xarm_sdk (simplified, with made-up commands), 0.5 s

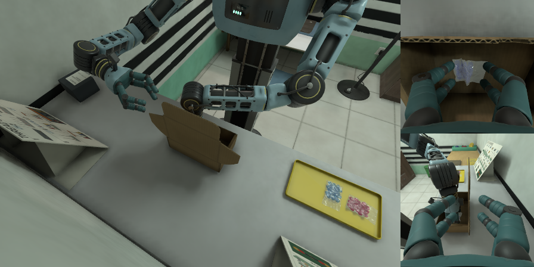R 509 -161 240, 1 94 -34, 100 -1 -1, 39, tips 18 -28 131, 19 28 131, -19 28 131, -19 -28 132. L 444 -42 28, 0 0 -100, 2 100 0, 49, tips 18 35 131, 19 -30 132, -19 -31 132, -19 33 131. Base. Camera 793 179 653, -50 -28 -82, -48 88 -1
right.set_servo_cartesian([509.0, -160.7, 240.5, -179.0, -70.1, 88.3])
right.set_gripper_position(300)
right.move_thumb(18.5, -27.8, 131.3)
right.move_index(18.6, 27.9, 131.0)
right.move_middle(-18.6, 27.9, 130.9)
right.move_ring(-18.6, -27.9, 131.5)
left.set_servo_cartesian([444.3, -42.1, 28.4, 179.9, 0.0, 179.1])
left.set_gripper_position(370)
left.move_thumb(18.5, 35.0, 130.7)
left.move_index(18.6, -29.8, 131.6)
left.move_middle(-18.6, -31.1, 131.6)
left.move_ring(-18.6, 32.9, 131.4)
base.move(0.0, 0.0, 0.0)

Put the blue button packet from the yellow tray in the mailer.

right.set_servo_cartesian([509.0, -160.8, 240.5, -179.0, -70.1, 88.3])
right.set_gripper_position(302)
right.move_thumb(18.5, -28.2, 131.8)
right.move_index(18.6, 28.5, 130.5)
right.move_middle(-18.6, 28.2, 131.0)
right.move_ring(-18.6, -27.9, 131.6)
left.set_servo_cartesian([444.4, -31.1, 100.1, 180.0, 0.0, 179.1])
left.set_gripper_position(305)
left.move_thumb(18.5, 28.6, 130.9)
left.move_index(18.6, -28.1, 131.4)
left.move_middle(-18.6, -28.1, 131.6)
left.move_ring(-18.6, 27.7, 131.3)
base.move(-0.1, 0.0, 0.0)
